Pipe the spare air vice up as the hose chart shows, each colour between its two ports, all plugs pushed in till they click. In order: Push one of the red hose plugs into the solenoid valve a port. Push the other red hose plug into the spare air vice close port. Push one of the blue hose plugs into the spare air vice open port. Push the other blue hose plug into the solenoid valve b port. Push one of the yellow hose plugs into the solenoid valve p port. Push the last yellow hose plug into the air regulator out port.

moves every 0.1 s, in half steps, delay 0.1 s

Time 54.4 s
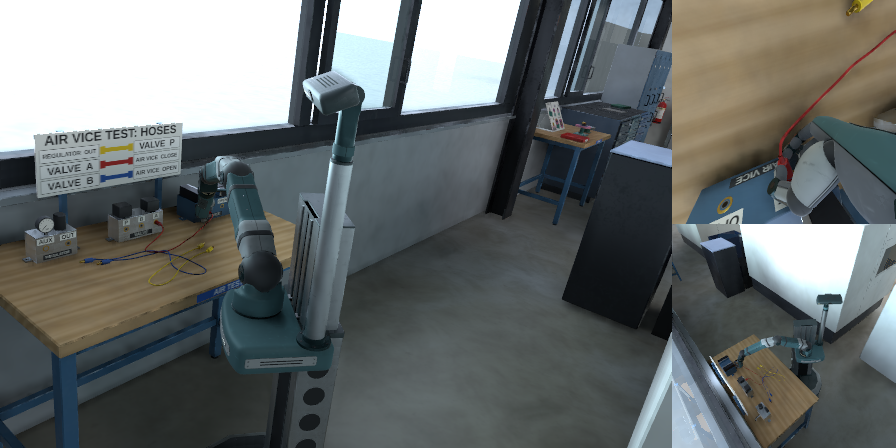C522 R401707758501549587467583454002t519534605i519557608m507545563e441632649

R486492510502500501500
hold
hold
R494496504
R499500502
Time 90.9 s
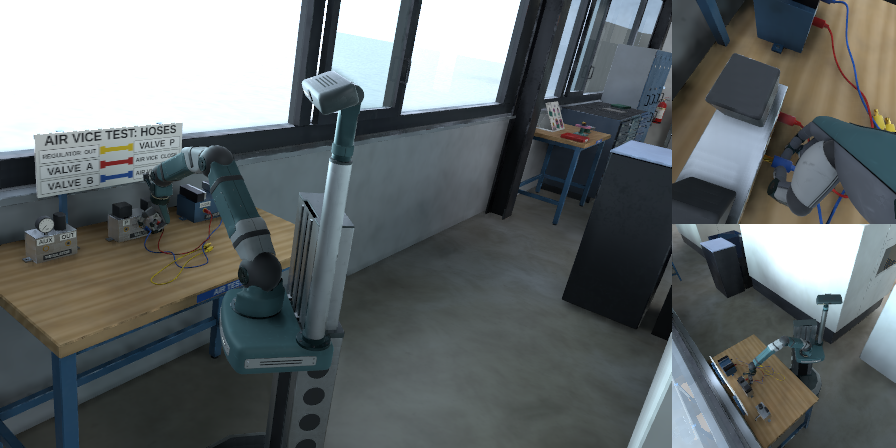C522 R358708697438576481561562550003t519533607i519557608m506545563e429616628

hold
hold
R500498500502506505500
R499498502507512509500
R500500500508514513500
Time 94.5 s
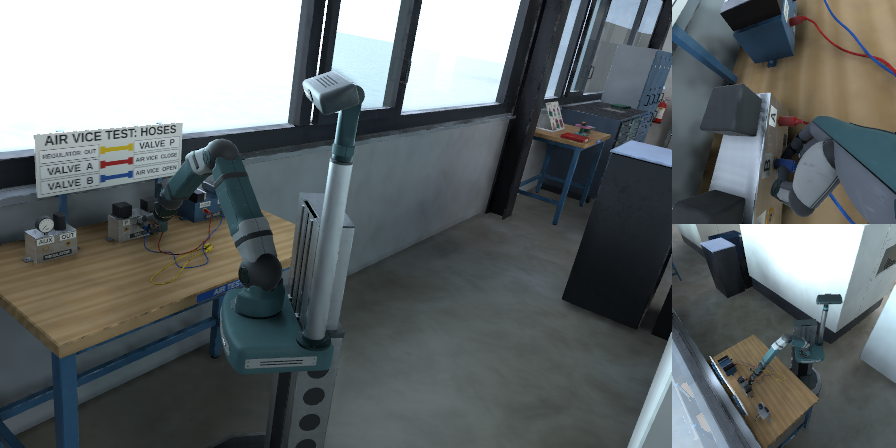C522 R354707700413547515547569555002t515535606i518558609m506545562e433610623

R492496504502500501500
R498498499500500500500
R501500496
R503500497500500500500t505524484i506475481
R503498497
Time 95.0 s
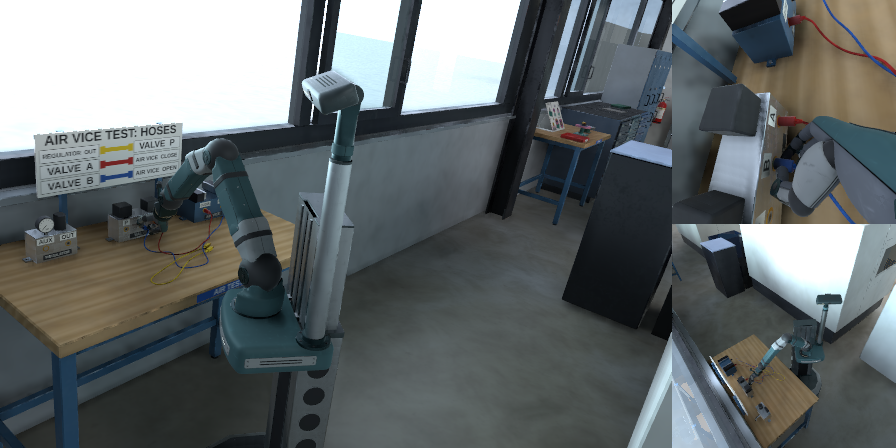C522 R354707700413547515547570554002t516535606i518558609m507545562e433609622

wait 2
Rt504522486i505478483
Rt503511493i503489491m500501503
R503498499t501498500i500504497m500497507
Rt501492500i499509498m500498510
R503498499t500490501i497510499m500499510
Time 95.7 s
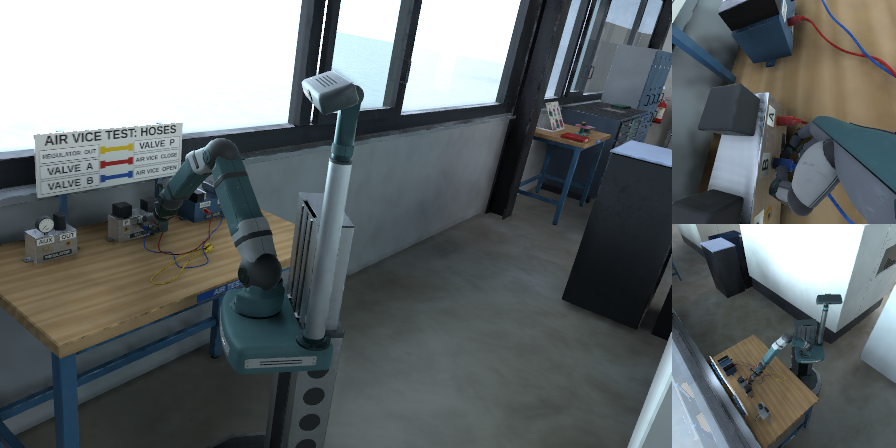C522 R355707700413547515547570554003t517534606i520560607m507543566e433609622

R504502495i497509500m499501508
R513498494t500497500m499502507
R522488493500502500500t500500499m499501506
R528474497501502498500t500501499m500501504
R531464502503500497500i499500500m501500500
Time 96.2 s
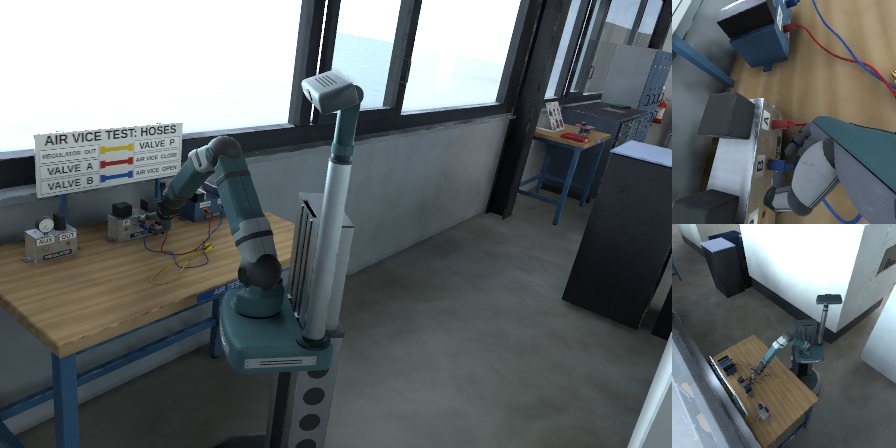C522 R358704699413547516547569554017t517526607i517571607m506544577e436607621

R530470504506492494500i499499500m500500498
R528478503512484489500
R527486501515478486500i500498500m500500498
R525490500517476482500i500498500
R526494498517474482500i500498500
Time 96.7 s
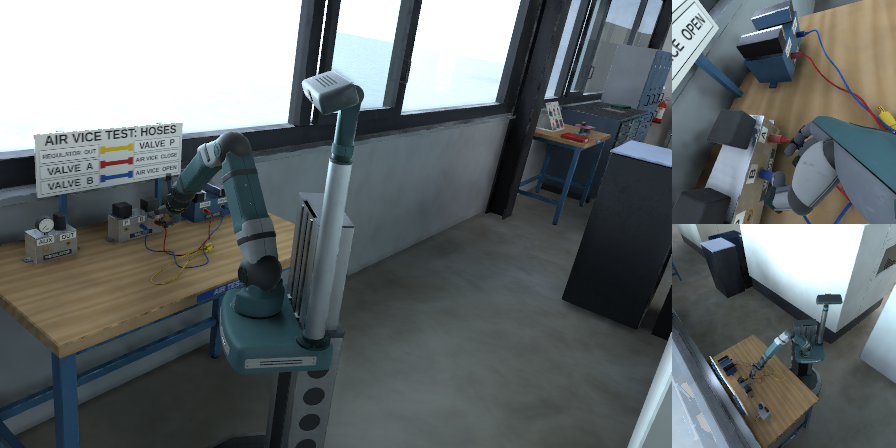C522 R366698699416553511546559567016t517526606i517569607m506544575e442602617

R526494498519474481500
R524492498519474481500
R524494498519474481500
R523494500519474481500
R524494498517474481500
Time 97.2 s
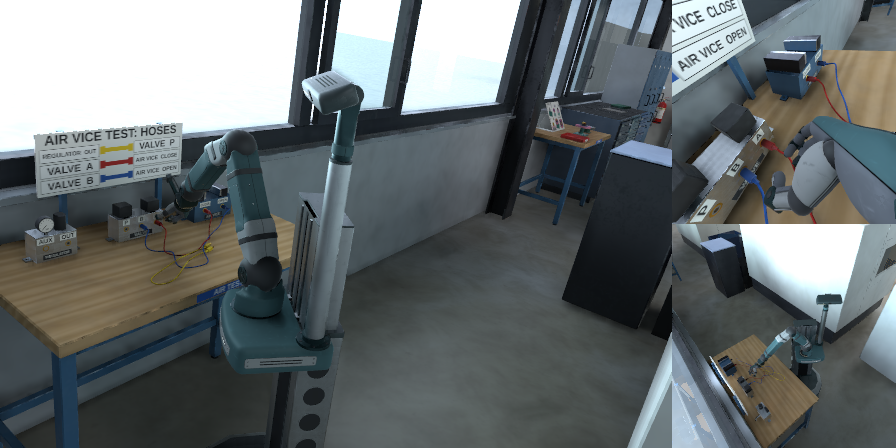C522 R373697698425566501535538586015t517526606i517568607m506544575e446600615

R524492498517474481500
R524492498517476481500
R522494497517476481500
R522494497517474481500
R522492497517474481500
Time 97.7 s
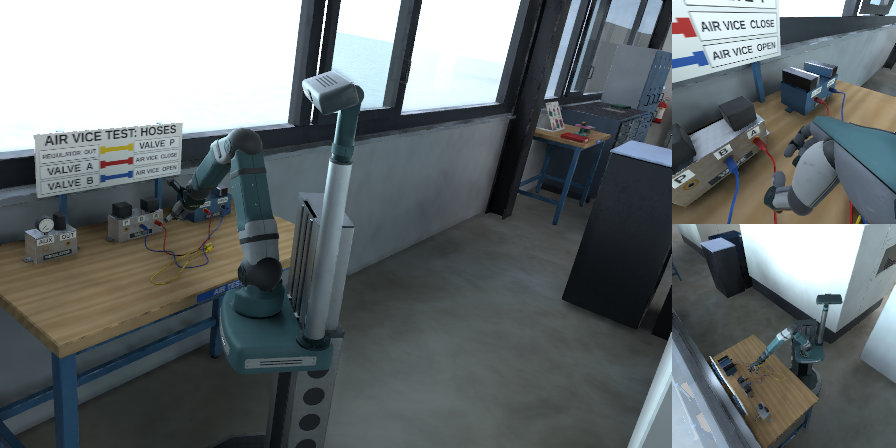C522 R380696697439579497517518597015t517526606i517568607m506544575e449597613

R522494497517474481500
R522494497517474481500
R523494495518476479500
R523496495516476478500
R523498495516476478500
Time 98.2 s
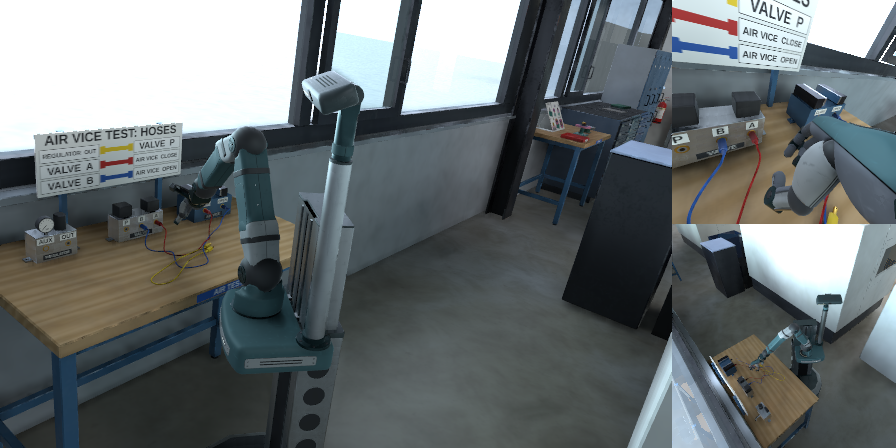C522 R387695696456590498495499600015t517526606i517568607m506544575e452595610

R520500496518476479500
R520504496518476479500
R521508495516476478500
R521510495516476478500
R521510495518476479500
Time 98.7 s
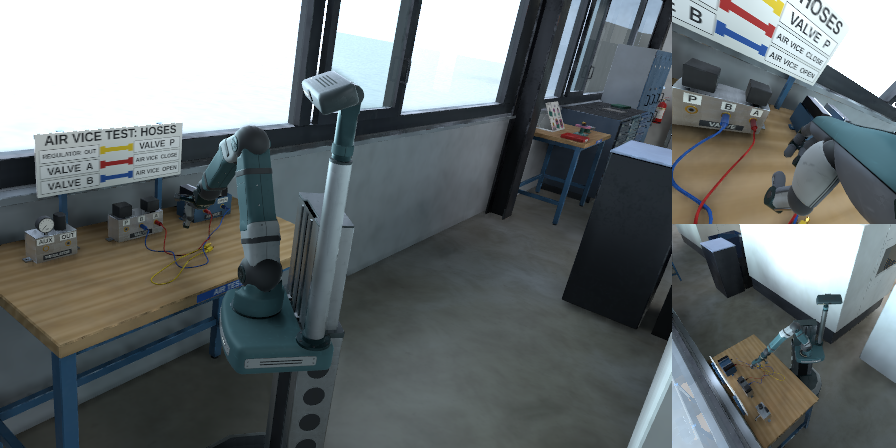C522 R394696695475597505470487595015t517526606i517568607m506544575e455594608

R523510495518476479500
R523510495516476478500
R523512495516476478500
R521512495516476478500
R522512493516476478500
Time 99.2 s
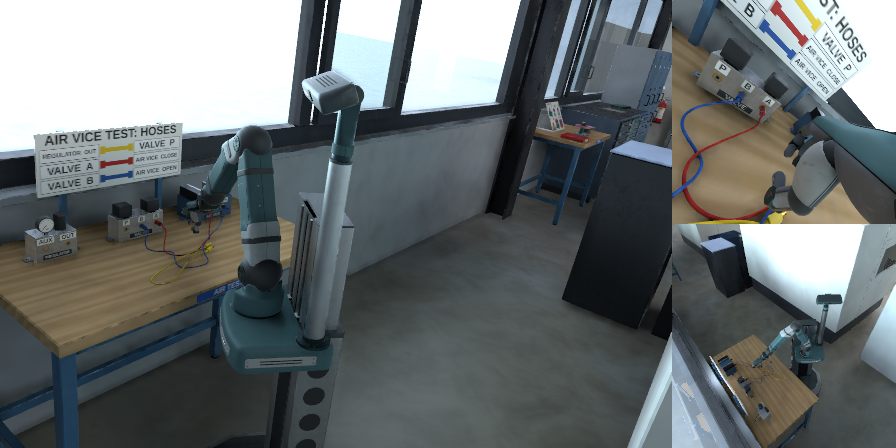C522 R400699694493598518446481582015t517526606i517568607m506544575e456593607

R523510495517476476500
R523512495517476476500
R523512495516478478500
R523512493516478478500
R523510493517478476500
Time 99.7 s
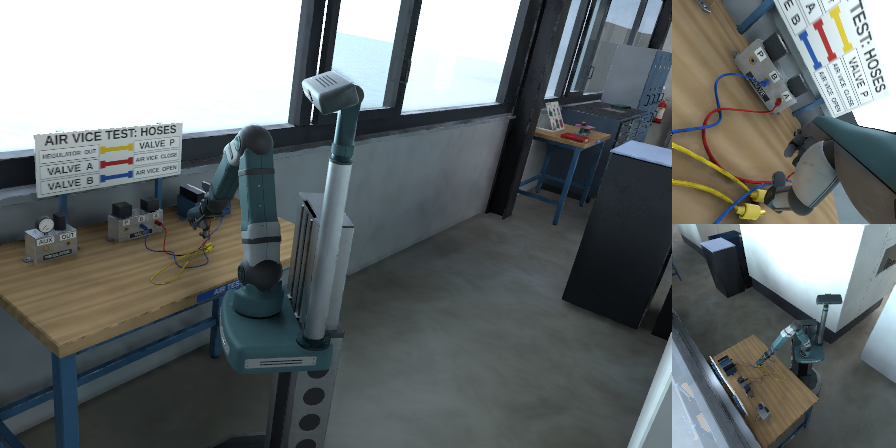C522 R407702693509594534426483565015t517526606i517568607m506544575e457593606

R523512493517478476500
R523514495517478476500
R521512495516480478500
R514506496509488486500
R506502500504496495500
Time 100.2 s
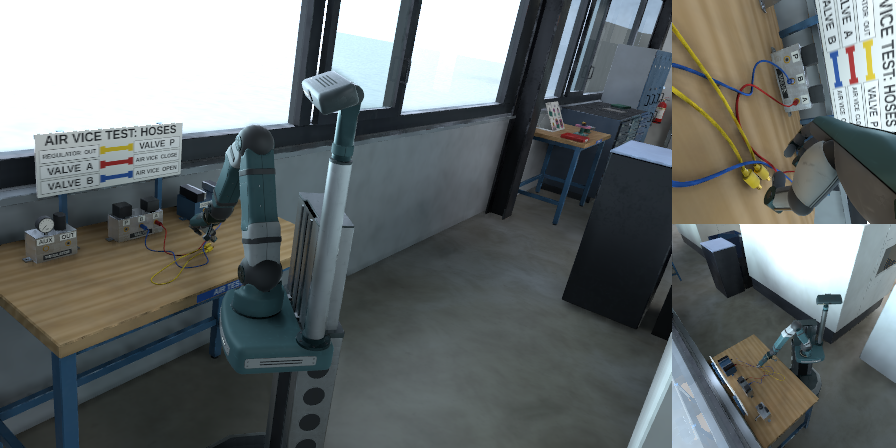C522 R413705692519584550412492547015t517526606i517568607m506544575e458593606

hold
hold
R510506497505492491500
R516510495510484482500
R515508494510486482500
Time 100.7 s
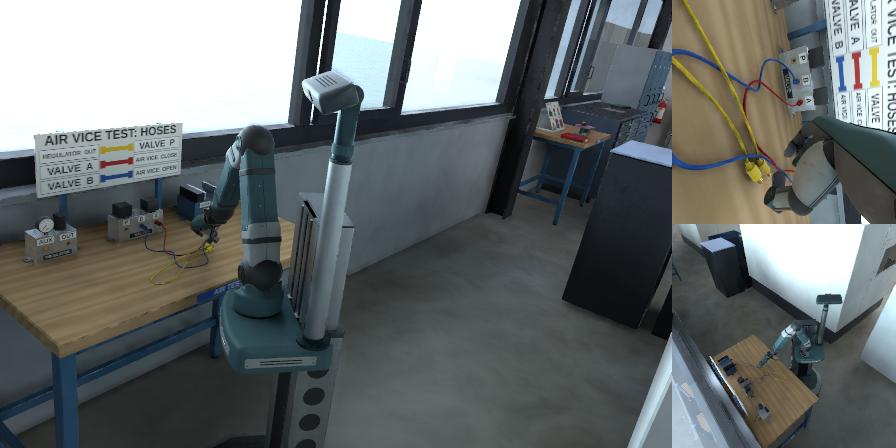C522 R415706692521581554409496542015t517526606i517568607m506544575e458593606

R510504497508490490500
R506502500504496495500
hold
R500500500
hold
R500502500
R503508499
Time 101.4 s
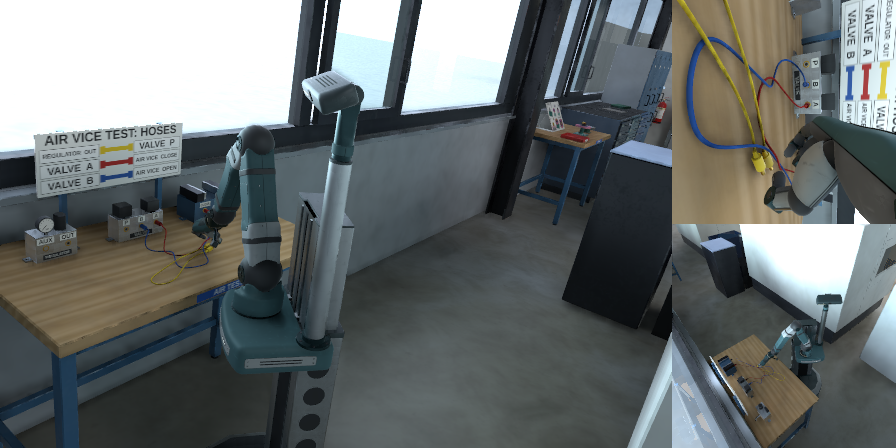C522 R417706692523577559407500536015t517526606i517568607m506544575e458593606

R504514499
R507524498
R509530499502500501500
R506526500
R502516501500500500500
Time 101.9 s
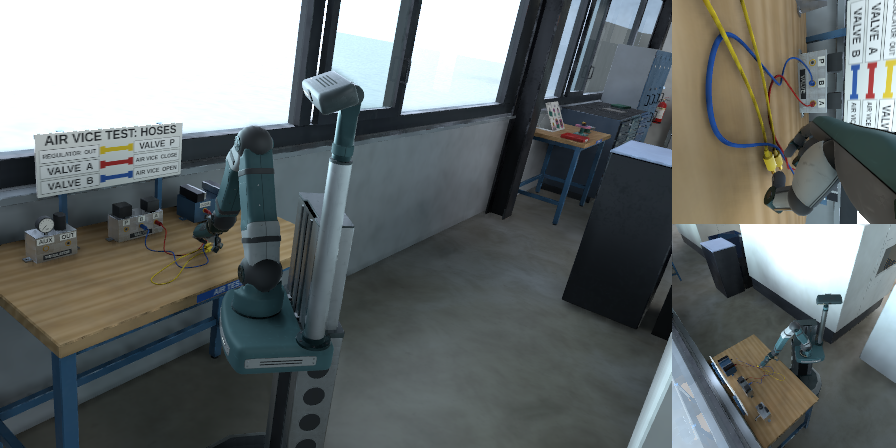C522 R418711692524577560407500537015t517526606i517568607m506544575e456594610

R505510498
R510506497500502500500
R511508498
R512510496500502500500
R515512494500502500500
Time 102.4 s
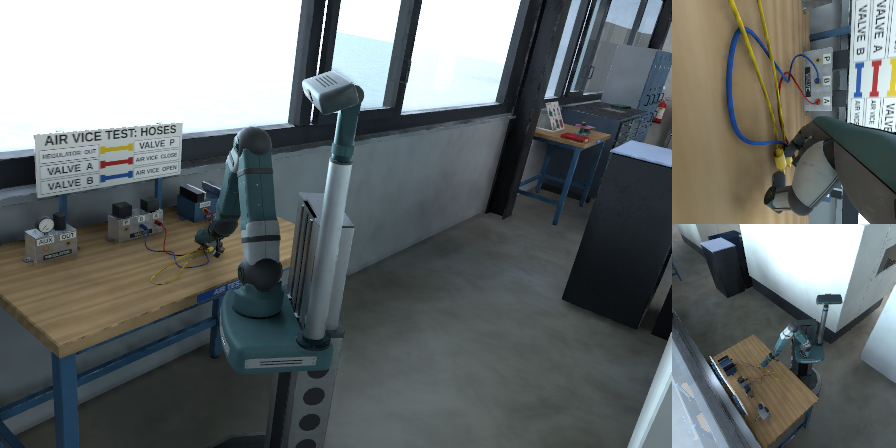C522 R420714691524577560407500538015t517526606i517568607m506544575e455596612

R515512494500502500500
R510508497
hold
R502504501
Ri500498500
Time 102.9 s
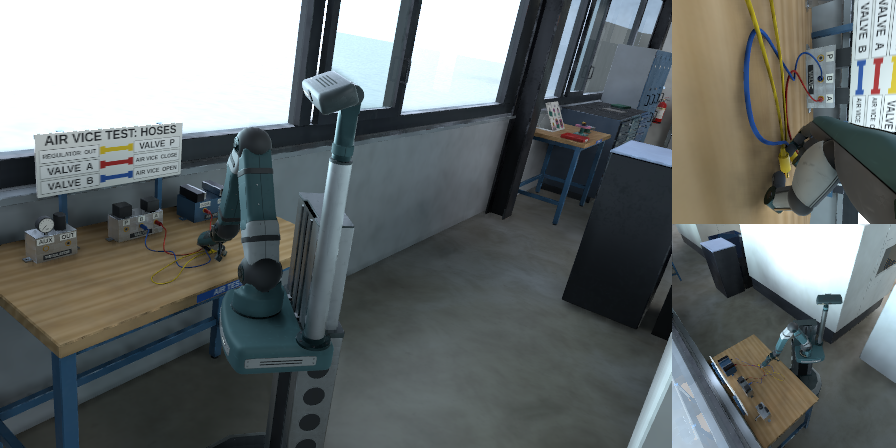C522 R423716690525576560408500539015t517526606i517569607m506544575e456596613

hold
Ri500498501
Rt500504500i500495500
hold
R504502501i501495500
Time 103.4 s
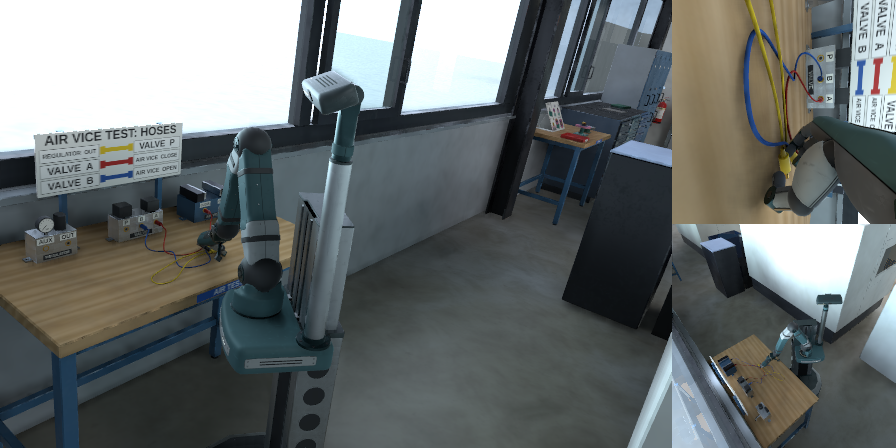C522 R422716690525576560408499539014t517527606i517567608m506544575e455596613

Rt501502500i501495500
Rt500502500i500495500
Rt500502500i500495500
Rt500502500i501495500
R502504501t500503500i501495500
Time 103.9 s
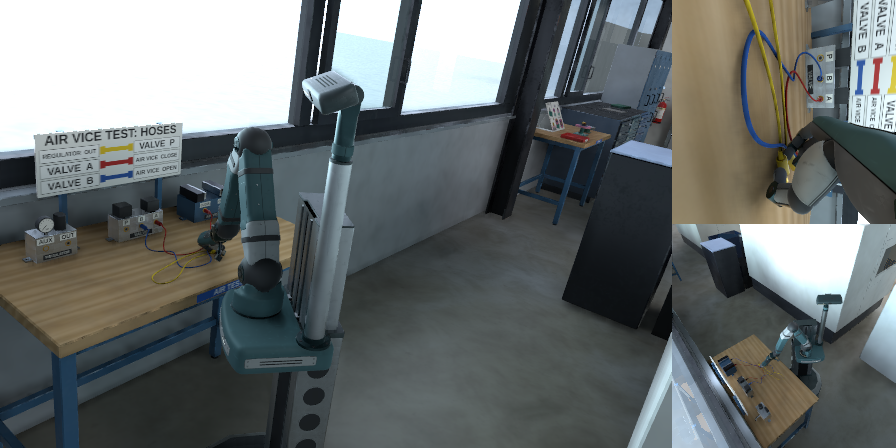C522 R423716690525576560408499539006t518532606i518561608m506544574e456596613

Rt500501500i500499500
Rt501503498i501496498m500500499
Rt501507496i502492496m500500497
Rt501509495i502490495
Rm500500497
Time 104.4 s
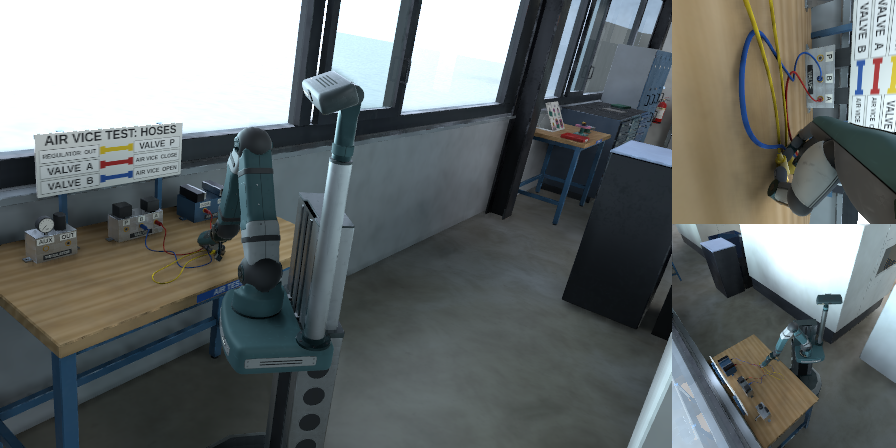C522 R422716690525576560408499539004t518533606i519559608m506544573e456596613

Rm500500497
Rm500500497
Rm500500497
hold
Rt501509495i502490495m500500497
